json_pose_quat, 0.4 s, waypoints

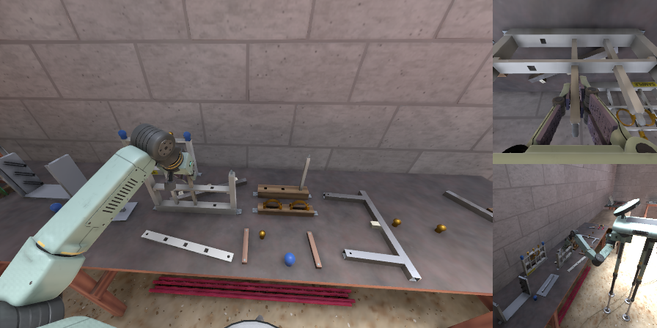R 701 248 178, 54 2 -84, -1 100 1, 11. Base. Head 4 35. Camera 244 6 558, 82 6 -57, 7 -100 0
{"arm": {"position": [0.701, 0.248, 0.178], "rotation": [0.279, -0.005, 0.960, 0.008], "gripper": 0.011}, "base": [0.000, 0.000, 0.000], "head": [0.072, 0.602]}

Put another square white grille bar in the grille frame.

{"arm": {"position": [0.701, 0.248, 0.168], "gripper": 0.030}}
